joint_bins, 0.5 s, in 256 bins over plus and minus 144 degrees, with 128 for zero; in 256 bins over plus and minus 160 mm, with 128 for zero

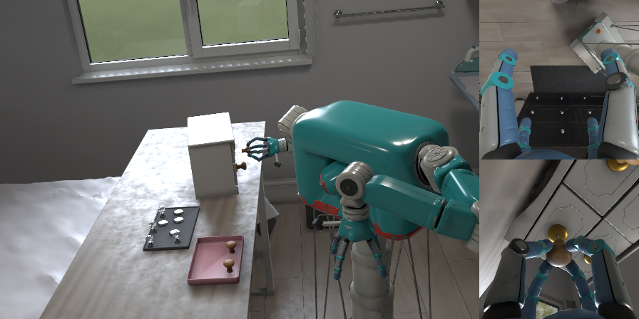R joints -31 21 114 50 109 -90 -86, -146 -755 85, 82 -58 0, -9 -12 99, 28, tips 0 -20 122, 20 0 122, 0 21 122, -21 0 122. L joints 71 68 -46 124 -79 105 -17, 378 254 252, 0 1 -100, 0 -100 -1, 126, tips 0 73 123, 73 0 123, 0 -73 123, -73 0 123. Torso joints 494. Base. Camera 1277 1009 1065, -56 -72 -41, -76 65 -11

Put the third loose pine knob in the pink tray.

128 128 128 128 128 128 129 27 128 128 128 128 129 129 128 128 128 129 129 128 128 128 128 128 128 128 128 255 128 128 128 128 128 128 128 128 128 128 128 128 128 128 128 128
